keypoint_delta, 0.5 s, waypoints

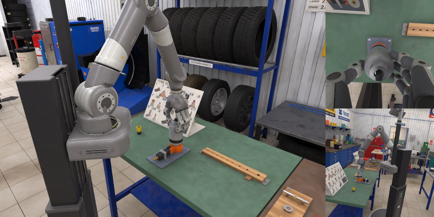R 60 588 1105, 0 100 -1, 69 -1 -72, 68, tips 0 -49 175, 30 31 178, 0 43 178, -30 31 178. Base. Camera 752, -1 40 91, 100 2 0

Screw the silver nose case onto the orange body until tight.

R499499500582500506415501493t500525495i500487497m500485498r500487497 B500500500
